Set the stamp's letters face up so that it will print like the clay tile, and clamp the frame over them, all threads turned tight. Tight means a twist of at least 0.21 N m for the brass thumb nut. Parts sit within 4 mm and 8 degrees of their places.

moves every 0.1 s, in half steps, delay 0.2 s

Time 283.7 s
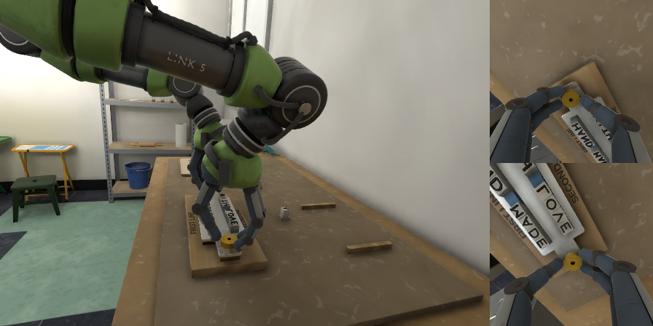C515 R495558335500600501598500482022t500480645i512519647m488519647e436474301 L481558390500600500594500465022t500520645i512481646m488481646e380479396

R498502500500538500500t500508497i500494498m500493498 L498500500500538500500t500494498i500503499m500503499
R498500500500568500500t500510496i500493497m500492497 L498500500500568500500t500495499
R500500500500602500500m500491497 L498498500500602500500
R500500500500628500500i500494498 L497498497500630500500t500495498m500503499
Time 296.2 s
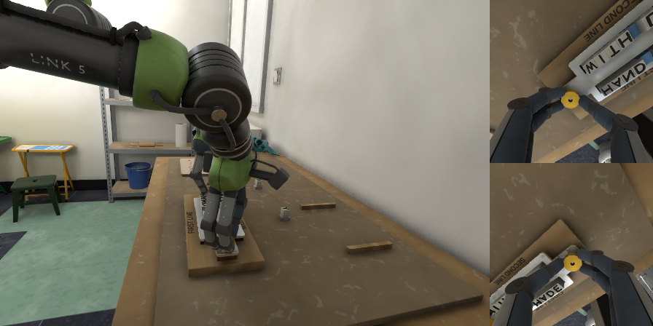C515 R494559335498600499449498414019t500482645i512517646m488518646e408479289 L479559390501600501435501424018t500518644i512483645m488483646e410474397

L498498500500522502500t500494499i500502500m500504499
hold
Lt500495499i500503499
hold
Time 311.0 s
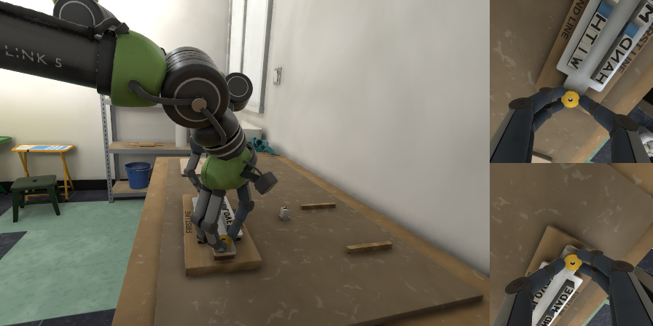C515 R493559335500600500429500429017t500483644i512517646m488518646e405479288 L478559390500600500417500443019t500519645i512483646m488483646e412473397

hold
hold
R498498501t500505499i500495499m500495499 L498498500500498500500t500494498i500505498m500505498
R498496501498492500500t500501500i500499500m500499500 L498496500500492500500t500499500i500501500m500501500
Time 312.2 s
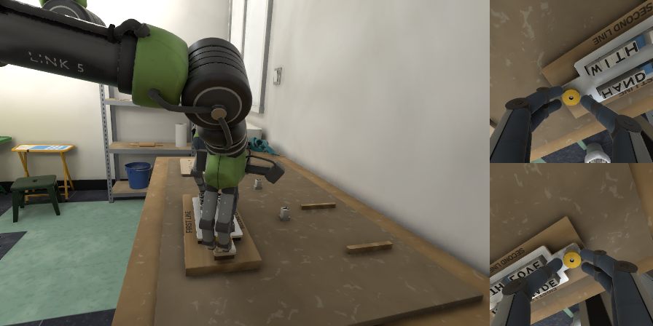C515 R492558336500600499501499400027t500478645i512522647m488523647e414479291 L479558390500600502481502402027t500523645i512478647m488478647e399477398

R496498499502354500500t500499500 L498500500499356498500
R496500499500358502500 L498500500499360498500
R496502499500376502500 L498502500499378496500
R496502499500400502500t500505500i500496500m500495500 L500502498499402496500t500495500i500504500m500505500
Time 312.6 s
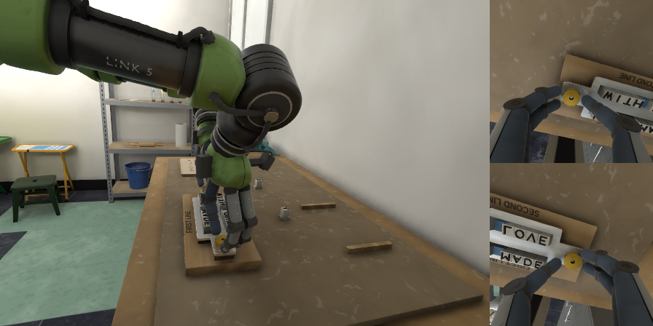C515 R492558336501600500575500433029t500476646i512523647m488523647e427477296 L479558390499600501559502420029t500524646i512477647m488477647e386479396

R498502500500436502500i500495500m500494500 L500502498499438496500t500494500i500505500m500506500
R498502500t500505500i500495500m500494500 L500502498t500494500i500505500m500506500
R498502500500490500500t500501499i500499499m500498499 L498502500500492498500t500498500i500501500m500501500
R498500500500506500500t500505498i500497499m500496498 L496502499502506500500t500496498i500502499m500502499
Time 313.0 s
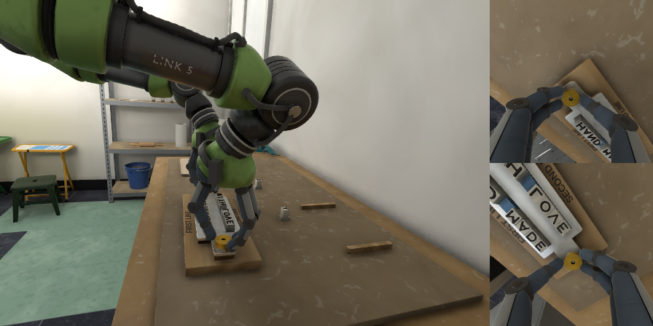C515 R492559336500600500596500472021t500480646i512519647m488519647e433475299 L479559390500600500588500452021t500519646i512481647m488482647e380479396

R498500500500530500500t500509496i500494498m500493497 L496502499502528500500t500492497i500505498m500505498
R498500500500556500500t500510496i500493497m500492497 L496500499500554500500t500490495i500507497m500507497
R500500500500590500500i500493498 L496500501500588500500t500490496
R500500500500616500500t500509497 L496498499500616500500t500489496i500507498m500507498
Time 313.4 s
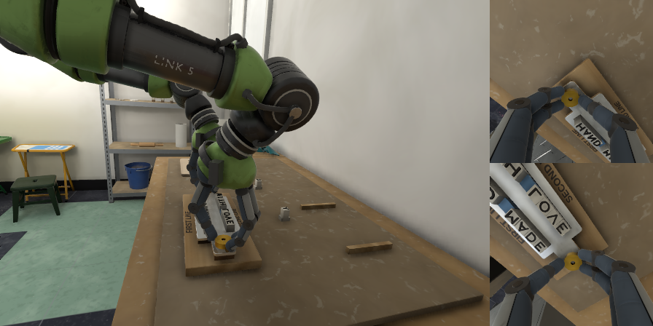C515 R492559336500600500592500460019t500482644i512518646m488518646e432476299 L479559390500600501581500442018t500518645i512482646m488483646e381479396

R500498500500634500500 L496498499500634500500
R500498500500642500500 L498498500498640501500
R498498500500644500500 L498498500498642501500
R498498500502644500500 L498498501498642501500
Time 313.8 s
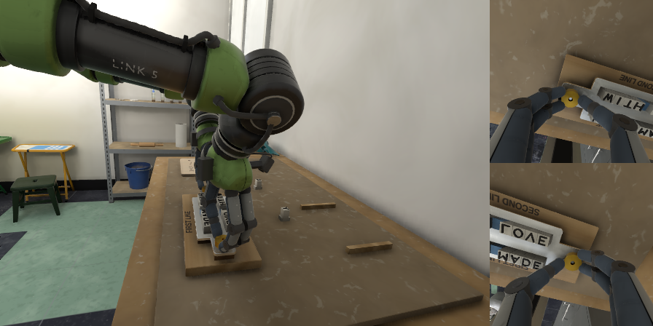C515 R493559336500600499545499411019t500482644i512517646m488518646e422478294 L478559390500600502526502403017t500518645i512483646m488484646e391479397

R498498500502642499500 L498498501500642502500
R498498500502638499500 L498498501500638502500
R498498500500622498500 L498498501499622504500
R500498502501600496500 L498496500499600504500
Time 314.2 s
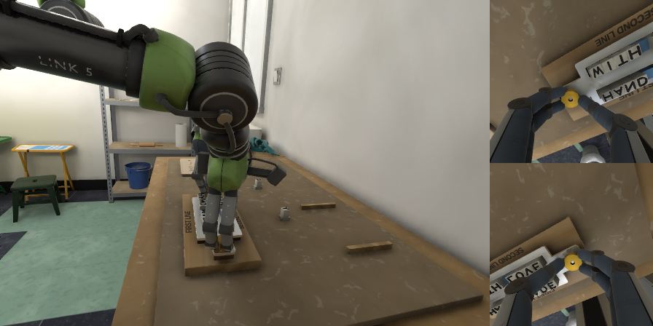C515 R493559336499600499466499406019t500482644i512517646m488518646e410479290 L478559390501600501449502414017t500518645i512483646m488484646e405476398

R500498502501566496500 L498496500499566504500
R500498502501536496500
L498498500
R500498502
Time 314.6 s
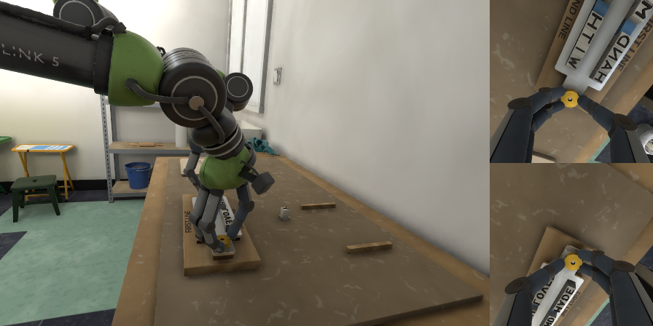C515 R493559335499600500428500430019t500482644i512518646m488518646e405479288 L478559390500600500417500445017t500517645i512483646m488483646e412474397

hold
hold
R500498502500498500500t500505499i500496499m500495499 Lt500495499i500504499m500504499
R500496502500492500500t500501500i500499500m500499500 L498496500500494500500t500499500i500501500m500501500
R498494501500474500500t500499500i500501500m500501500 L498492500500474500500t500501500i500499500m500499500
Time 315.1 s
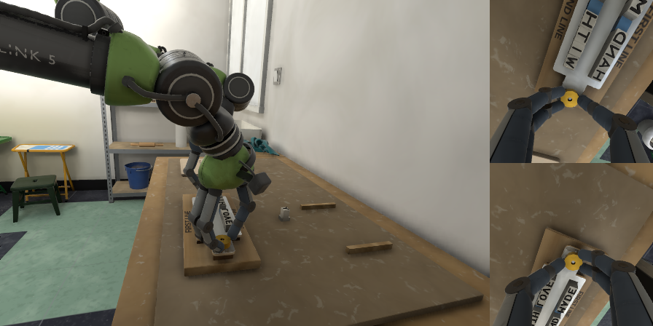C515 R493559335500600500427500432019t500482644i512518646m488518646e405479288 L478559390500600500416500446017t500517645i512483646m488483646e412473397

R498492501500450500500t500497500i500502500m500502500 L498492500500450498500t500502500i500497500m500497500
R496492499500418500500i500502500m500503500 L498492500500416498500t500503500i500496500m500497500
R496494501500390500500 L498496500500388498500
R496496501502372499500t500498500i500502500 L498498500498370500500i500499500
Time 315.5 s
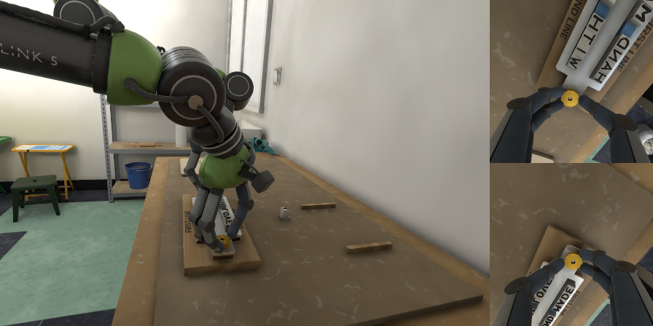C515 R493558336500600500440500420023t500480645i512521647m488520647e406479288 L478558390500600501426501432022t500520645i512480646m488481647e408475398

R497496503502366499500t500498501 L498498500498364500500t500502500m500498500
R498496501502364499500t500498501m500501500 L498498500498360500500t500502500i500499500
R498498501502362500500 L498498500499360498500t500502500
R498500500501362502500t500499500 L498500500499360498500m500499500
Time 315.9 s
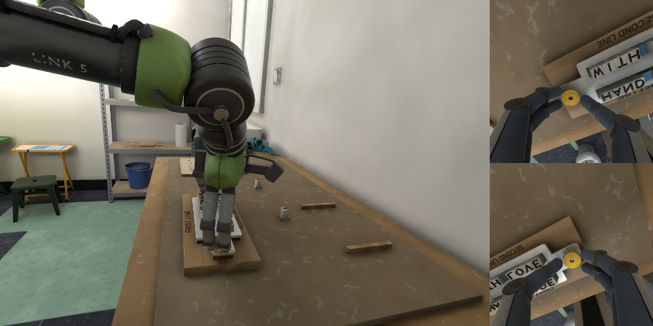C515 R492558336500600499506499400027t500478645i512522647m488522647e415479292 L478558390500600501490501401027t500522645i512478646m488479647e396478398

R498500500501366502500t500499500 L498500500499364498500
R498500500500382502500 L500502500499380498500
R498502500500406502500t500505500i500496500m500495500 L500502500499404496500t500496500i500504500m500505500
R498502500500440502500i500495500 L500502498501438496500i500505500m500506500
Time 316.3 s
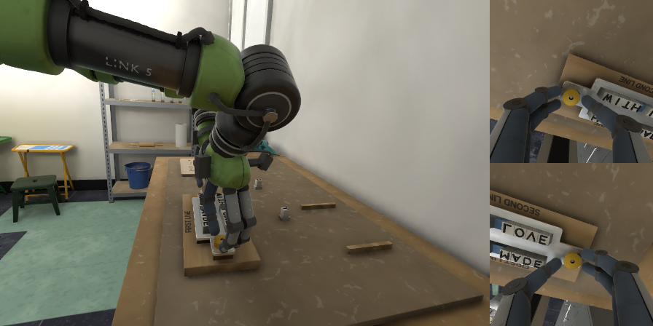C515 R492558336501600500574500433029t500476646i512523647m488523647e428477296 L478558391499600501564501423029t500524645i512477646m488477647e384479396

R498502500t500505500i500495500m500495500 Lt500495500m500506500
R496502499500492500500t500502499i500499499m500498499 L499500498500492500500t500499500i500500499m500501500
R498500500500506500500t500504498i500498499m500496498 L498500500500506500500t500496498i500502499m500504498
R498500500500528500500t500505498i500497499m500495498 L498502500500528500500t500493497i500505498m500507497
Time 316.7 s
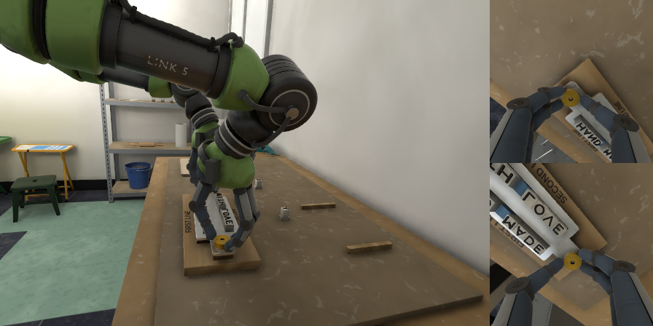C515 R492559336500600500592500462021t500481646i512518647m488520647e432476299 L479559390500600501586500449022t500520646i512482646m488482647e380479396

R500500500500554500500 L498500500500554500500t500490496i500506498m500508496
R500500500500584500500t500505498i500496499m500494498 L496500499500586500500t500491497m500507497
R500500502500610500500i500497499 L496500499500614500500t500491497i500505499m500508498
R500498502500626500500t500507498i500496499m500494499 L496500499500630500500
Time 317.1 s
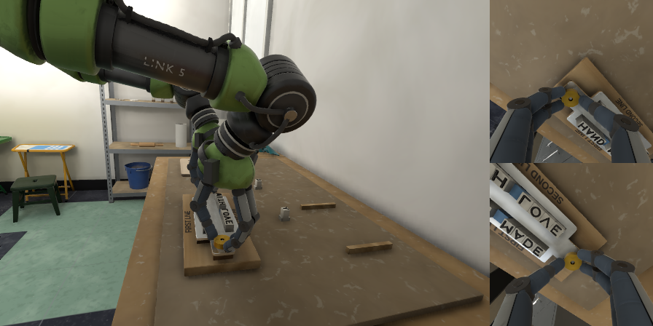C515 R492559336500600500584500445019t500482645i512517646m488519646e429477297 L479559390500600501575501434019t500519644i512483645m488483646e383479396

R500498500500632500500t500508498m500493499 L496498499500638502500
R498498500500634500500t500509497i500495498m500492498 L496498499498638501500
R498500500500636498500 L496498499498638501500
R498500500500636498500 L496500501500638502500
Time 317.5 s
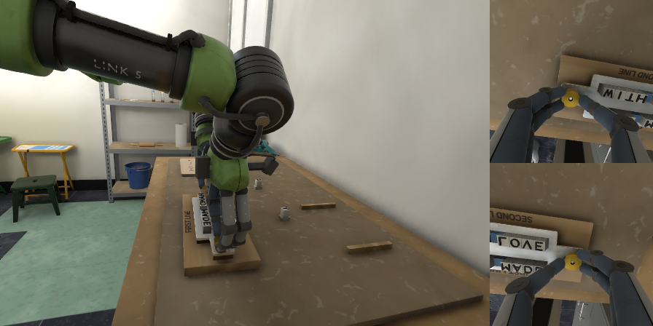C515 R492559336499600499528500404018t500482645i512516646m488518647e417479292 L478559390501600502513502401019t500519644i512483646m488483646e395478398

R498498500502632499500 L496498501500636502500
R498498500502614499500 L496498501499618504500
R498498501502592499500 L496498499499596504500
R500498502501558496500 L496498499500560502500t500493498i500504499m500506498
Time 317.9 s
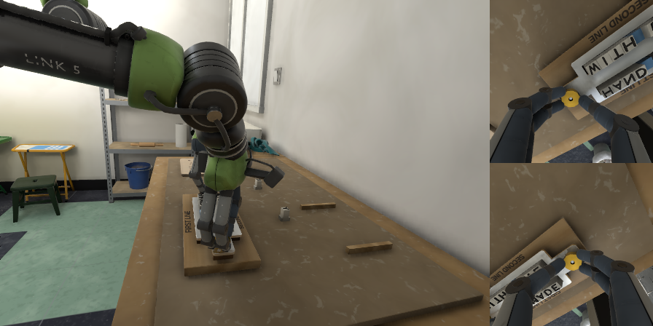C515 R492559336499600500454499411017t500482645i512516646m488518646e407479289 L478559390501600501439501421019t500519644i512483646m488483646e408475398

R498498501500530498500t500507498i500496499m500494498
R498498501t500505499i500496499m500495498 L498500500500512500500i500506498m500508497
Rt500506499i500495499m500494498 Lt500492498m500509497
Rt500507498i500494498m500493498
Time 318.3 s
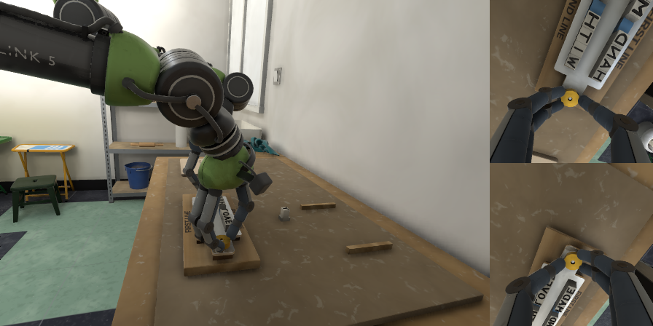C515 R493559336500600501427500431017t500483644i512517646m488518646e405479288 L478559390500600500416500446019t500518644i512483646m488482647e411474397

Rt500508497i500493498m500492497
Rt500504499i500497499m500496499 L498498500500498500500t500496499i500503499m500504499
R498498501500498500500t500499500i500501500m500500501 L498498500500496500500t500500499i500500501m500501500
R498496501500486500500t500498500i500502500m500502500 L498496500500484500500t500502500i500498500m500499500
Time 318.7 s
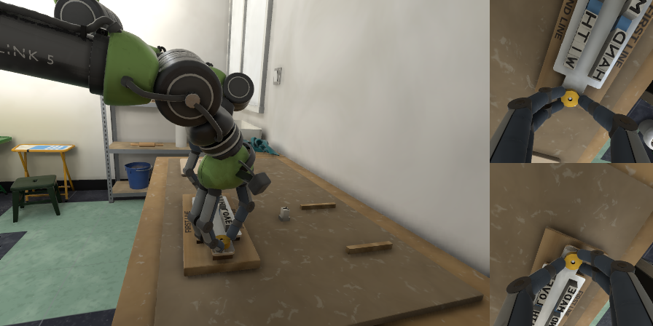C515 R493559336500600501427500432017t500483645i512517646m488518646e405479288 L478559390500600500415500447019t500518645i512483646m488482647e412473397

R498496501500466500500t500497500i500503500m500503500 L498496500500466500500t500503500i500497500m500497500
R498496501500438500500t500496500i500503500m500504499 L498496500500440500500
R496496499500410500500t500497500 L498498500500410498500t500501500
R496498501500388498500t500497500m500501500 L500498500500388498500t500501500i500498500m500498500
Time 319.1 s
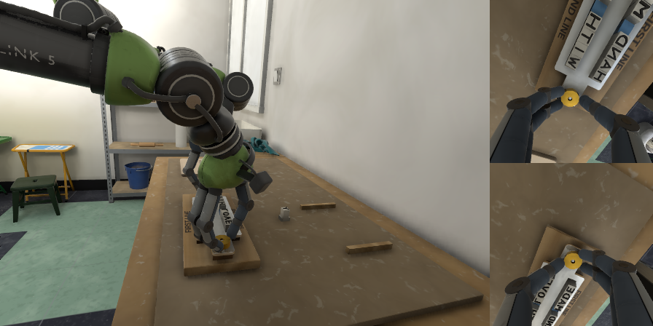C515 R492559336499600500435500424023t500480645i512520646m488521647e406479288 L478559390500600500422500437024t500521645i512480646m488479647e410474397

R498498501500376498500i500501500 L498498500500376500500t500502500
R500498502502372499500i500501500 L500498500498374500500i500498500
R500498502502370500500t500499500 L498498500498372500500t500502501
R498498501502372500500i500501500 L498498500499372498500
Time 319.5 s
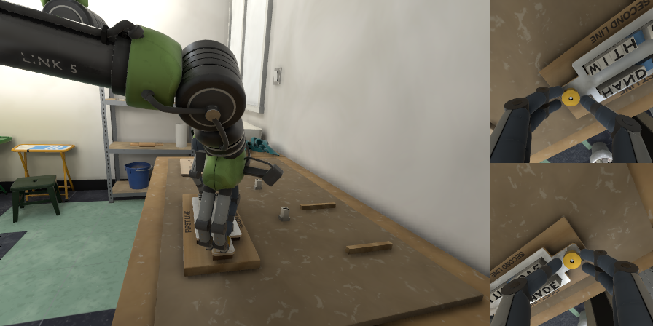C515 R492559336500600499491499400028t500477645i512522646m488523647e413479291 L478559390500600501474501404027t500523645i512478646m488478647e399477398

R498496500502372500500 L498498500499372498500
R496498499500372500500 L499498498499372498500
R496498499500370502500 L498500500500372498500
R496500499500380502500 L500502500500382498500
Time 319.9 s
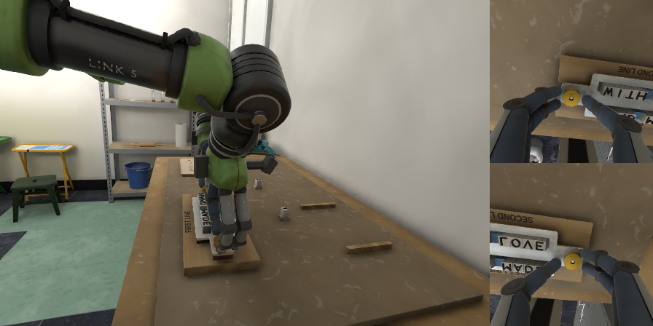C515 R492559336501600500561500421029t500476645i512523646m488523647e425478295 L478559391499600501545501411030t500524646i512477646m488477647e387479397

R498502500500400502500 L500502498499400496500
R498502500500428500500t500501500i500499500m500498500 L500502498499428496500t500499500i500501501m500501500
R498502500t500505499i500496499m500496499 L500502498500458498500
R498502500499482498500t500504500i500496500m500495500 Lt500494500i500505500m500506500
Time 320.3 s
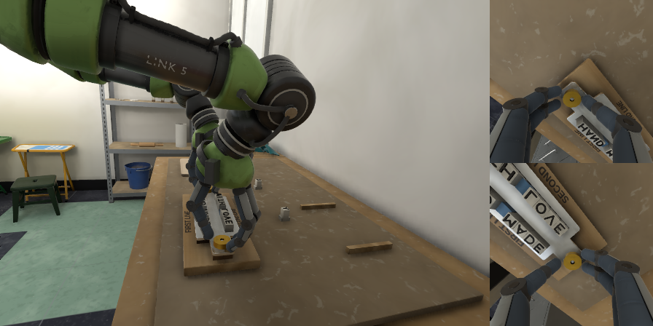C515 R492559335500600500597500474029t500476645i512523646m488523647e433475300 L479559391499600501590501456030t500524646i512477646m488477647e379479396

R498502500t500504500i500496500m500495500 Li500506500
Rt500503501i500497501 Lt500494500i500506500m500506500
Rt500499501i500496501m500501500 Lt500500499i500506500m500506500
Ri500495500 Lt500493498i500505498m500506498
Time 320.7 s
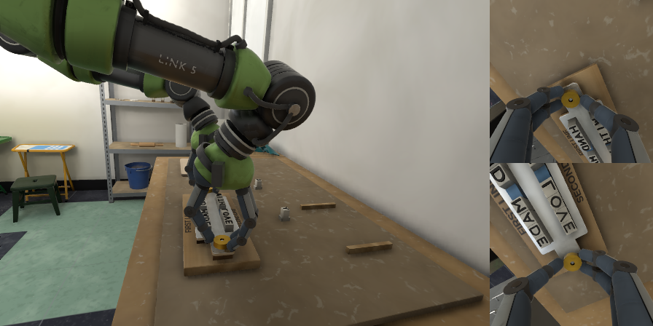C515 R492559336501600500599499486021t500480645i512519646m488519647e434475300 L479559391499600501595501468022t500520646i512482647m488482647e379479396

Rt500501500i500499500m500499500 Lt500481492i500513494m500515494
Rt500513495i500491496m500489497 Lt500470484i500521490m500522489
Rt500520491i500486494m500484494 Lt500467482i500523489m500525488
R498498500500508500500t500521490i500484493m500483493 L498498500500508500500t500469483
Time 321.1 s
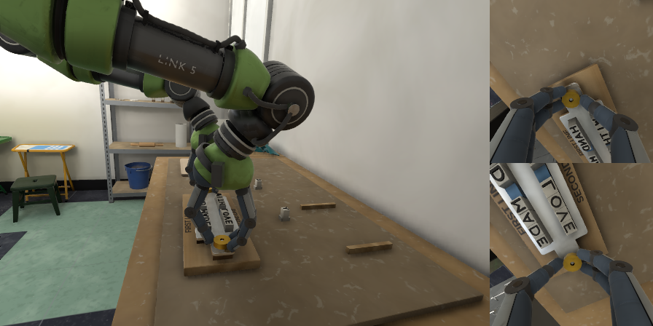C515 R492560336501600500599499486020t500480646i512517647m488519647e434475300 L479560391499600501595501468018t500519645i512484646m488484647e379479396

R498498500500524500500t500523489i500482492m500481492 L498498500500520500500i500523489
R498496500500544500500m500481492 L496498499500538500500
R498496500500566500500t500523489i500482492m500480492 L496498499500556500500
R498496500502572500500t500524489i500481492 L499498498500564500500
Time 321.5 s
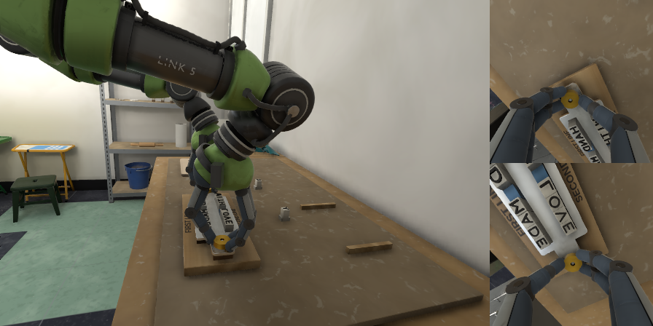C515 R492560336501600500598499479016t500483644i512515646m488517646e433476300 L479560391499600501593501462017t500518644i512484646m488484647e380479396

R500496500502568500500t500525487i500480491m500479491 L499498498500560500500
R500496500502550500500t500527486i500479490m500477490 L500498498499544498500
R498496501500530500500t500529484i500477489m500476489 L498498500499526498500
R498496501
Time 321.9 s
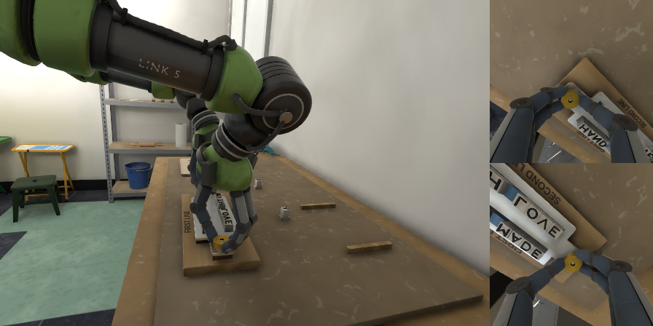C515 R492560336501600500583499444015t500483644i512515646m488517646e429477297 L479560390499600502575502434017t500518644i512484646m488484647e383479396

hold
Rt500528485m500475489
hold
hold
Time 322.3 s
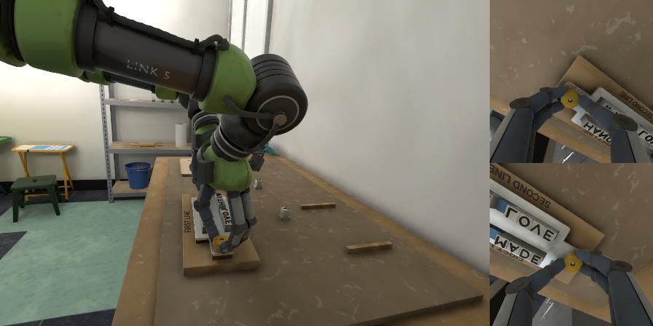C515 R492560336501600499577499437015t500483644i512515646m488517646e428477296 L479560390499600501570501429017t500518644i512484646m488484646e384479396

hold
hold
R498494500
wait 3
L498502500
R498496500500504500500 L498506500
R500496500500522500500
R500496500502542500500
R500496500502556500500
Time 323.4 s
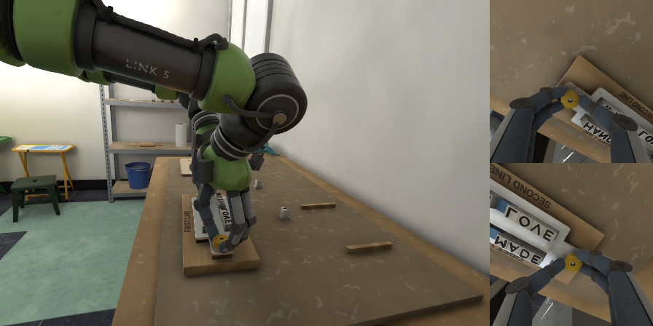C515 R492560336501600499577499436015t500483644i512515646m488517646e427477296 L479560390500600501570501429017t500518644i512484646m488484646e384479396

R500496498502560500500
R500496500500544500500
R500494500
R498494500500510500500 Lt500471485i500524489m500525488
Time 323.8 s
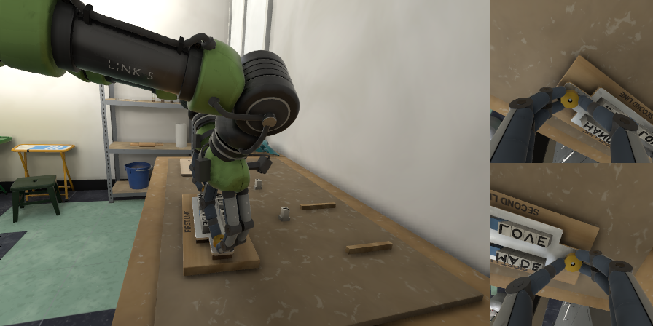C515 R492560336500600499554499416015t500483644i512515646m488517646e423478294 L479560390499600501570501429017t500518644i512484646m488484646e384479396

hold
hold
hold
R500496498500520500500
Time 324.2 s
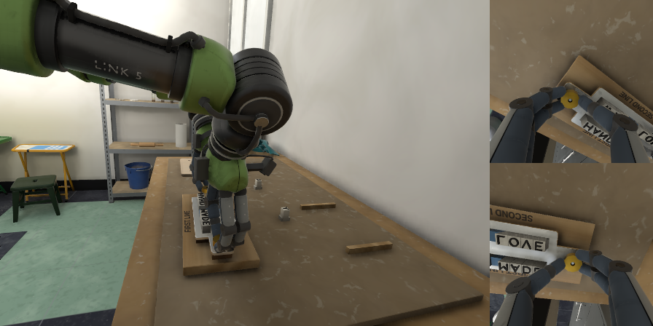C515 R492560336500600499548499412015t500483644i512515646m488517646e422478294 L479560390499600501570501429017t500518644i512484646m488484646e384479396

R500496498500542500500 L496506499502500500500
R500496498500560500500
R500496498502562499500
R499494498502546499500
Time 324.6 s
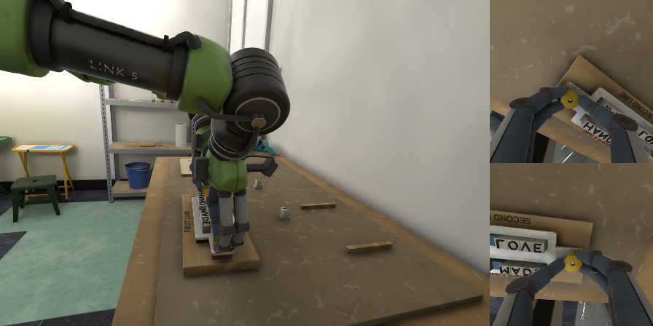C515 R492560336500600499536499407015t500483644i512514646m488517646e419479293 L479560390499600501570501429017t500518644i512484646m488484646e384479396

hold
hold
L498506500500500500500
hold
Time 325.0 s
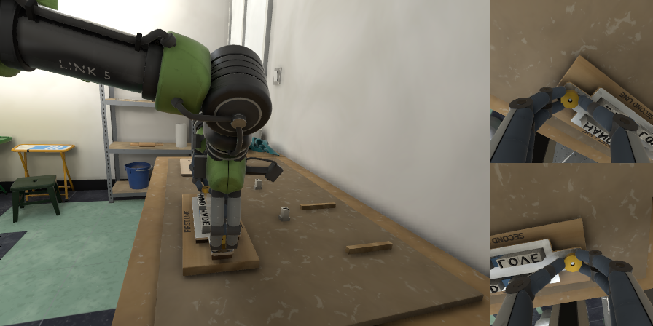C515 R492560336500600499513499401015t500483644i512514646m488517646e416479292 L479560390499600502570502429017t500518644i512484646m488484646e384479396

hold
R500496498500522500500i500478490m500475488
R500496498500544500500
R500496498500560500500
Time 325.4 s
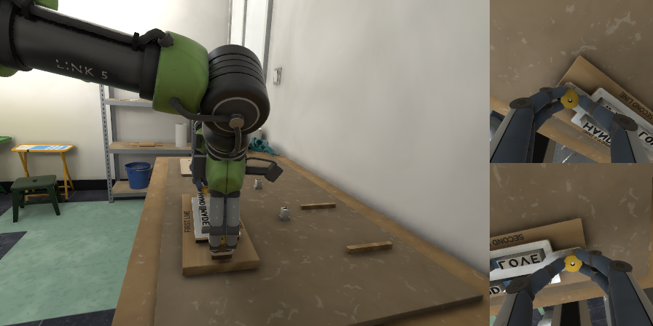C515 R492560336500600499510499400015t500483644i512514646m488517646e415479292 L479560390499600502570502429017t500518644i512484646m488484646e384479396

R500494498500562500500
R500494498500546500500
R500494498
hold
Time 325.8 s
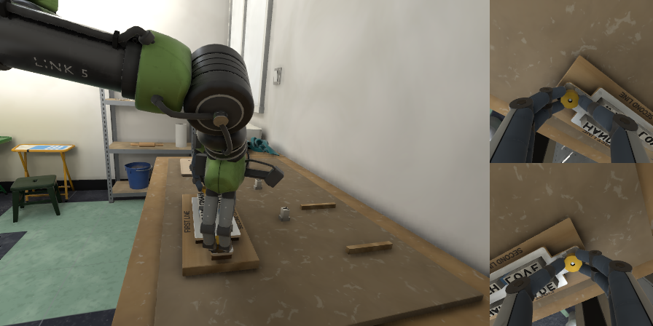C515 R492560335499600499478499402015t500483644i512514646m488517646e411479290 L479560390499600502570502429017t500518644i512484646m488484646e384479396

hold
hold
R499496498500522498500
R499496498500544498500
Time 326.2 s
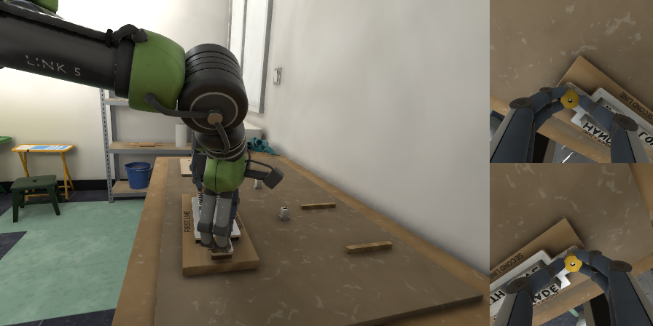C515 R492560335499600499474499403015t500483644i512514646m488517646e410479290 L479560390499600502570502429017t500518644i512484646m488484646e384479396

R499496496500560498500
R499494496500562500500
R500494498500546500500 Li500525488
R502494499500526498500
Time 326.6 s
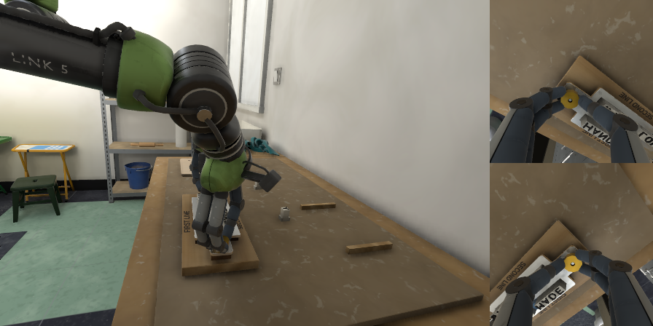C515 R492560335499600499449499414015t500483644i512514646m488517646e407479289 L479560390499600502570501429017t500518644i512484646m488484646e384479396

hold
L496506501
hold
hold
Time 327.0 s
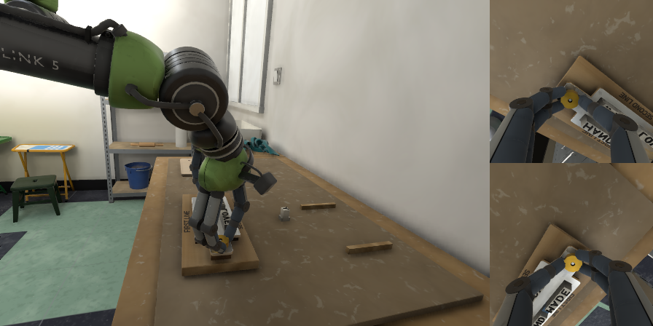C515 R492560335499600499440499420015t500483644i512514646m488517646e406479288 L479560390500600502570501429017t500518644i512484646m488484646e384479396

R499496498500512500500t500528486m500474487
R499496498500522500500
R499496498500528500500
R499496498500528500500
R500496498500522498500
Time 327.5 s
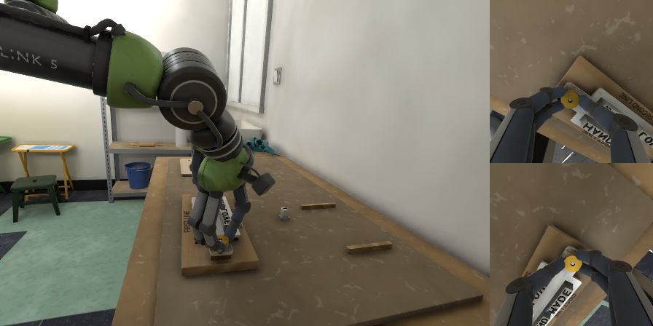C515 R492560335499600499434499425015t500483644i512514646m488517646e405479288 L479560390500600502570501429017t500518644i512484646m488484646e384479396

hold
hold
R500494500500504500500
hold
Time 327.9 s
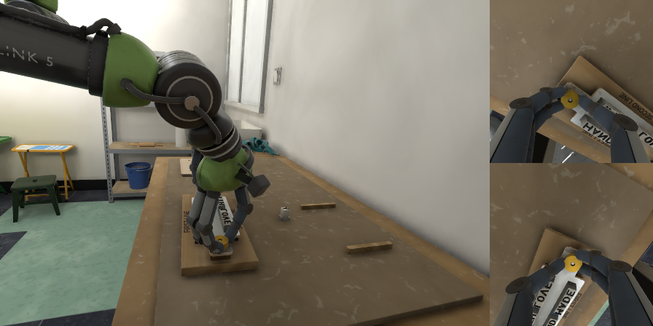C515 R492560335499600500428499431015t500483644i512514646m488517646e405479288 L479560390500600502570501429017t500518644i512484646m488484646e384479396

hold
hold
R498500500500490500500 L496502501
R498502500502482500500 L496498501500504500500
R498502500502482500500 L496498499500522500500
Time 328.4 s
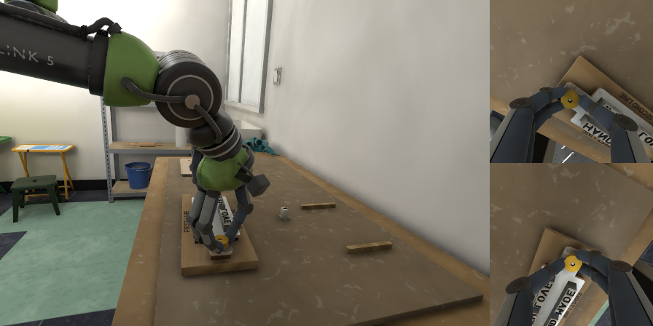C515 R492560335499600499428499430015t500483644i512514646m488517646e405479288 L479560390500600502570501429017t500518644i512484646m488484646e384479396

L496498499500542500500
L498498500500558500500
L498498500500560500500
L500496500500546500500
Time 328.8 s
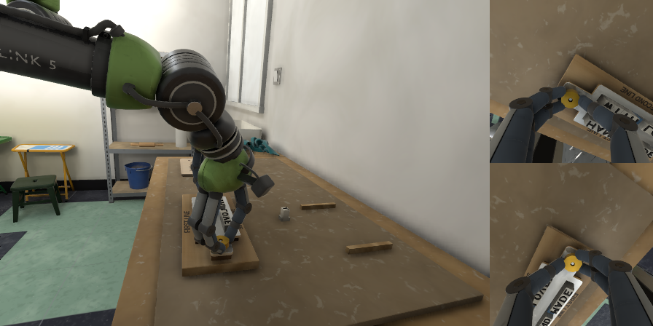C515 R492560335499600500434499425015t500483644i512514646m488516646e405479288 L478560390500600502556502417016t500518644i512483646m488486646e386479396

hold
Lt500472486i500526487m500521489
hold
hold
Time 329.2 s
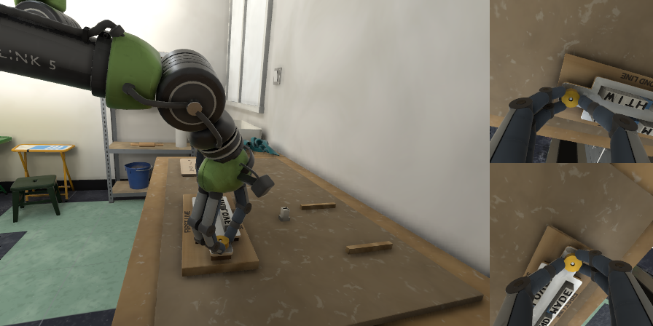C515 R492560335499600500434499425015t500483644i512514646m488516646e405479288 L479560390500600502539502408015t500518644i512483646m488487646e389479397

L498498500
hold
R496502499
R497504497
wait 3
L498498500500522500500
L498498500500544500500
L498498500500560500500
